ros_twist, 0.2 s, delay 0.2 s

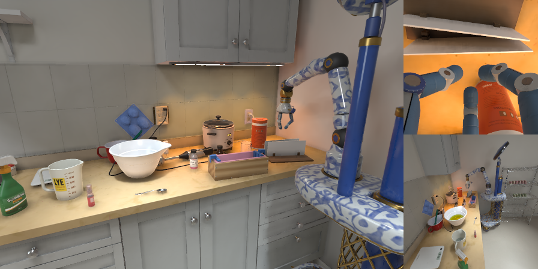R 495 -46 190, 3 2 -100, 66 75 3, 22, tips 0 -19 147, 16 9 146, -16 9 146. Base. Camera -538 938 497, 89 -38 -25, -39 -92 -1

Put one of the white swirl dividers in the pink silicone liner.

twist: {linear: {x: -0.003, y: 0.002, z: -0.044}, angular: {x: 0.00, y: 0.02, z: 0.03}}
gripper: {position: 0.022}
thumb: {thumb_x: 0.000, thumb_y: 0.000, thumb_z: 0.000}
index: {index_x: 0.000, index_y: 0.000, index_z: 0.000}
middle: {middle_x: 0.000, middle_y: 0.000, middle_z: 0.000}
cmd_vel: {linear: {x: 0.000, y: 0.000}, angular: {z: 0.00}}
